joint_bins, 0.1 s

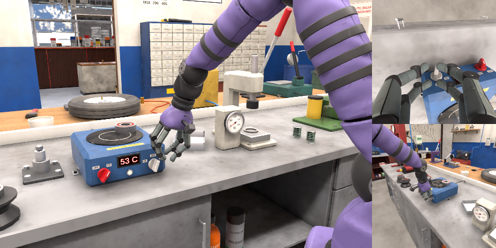R joints 21 22 -10 107 22 36 -89, 542 -219 84, 33 -1 -94, 69 69 23, 13, tips 18 -17 145, 18 12 144, -18 12 144, -18 -12 144. Torso joints 473. Camera 259 547 391, 27 -93 -26, -96 -28 0

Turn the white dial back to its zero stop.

128 131 129 126 129 127 128 51 128 128 128 128 128 128 128 128 128 128 128 128 128
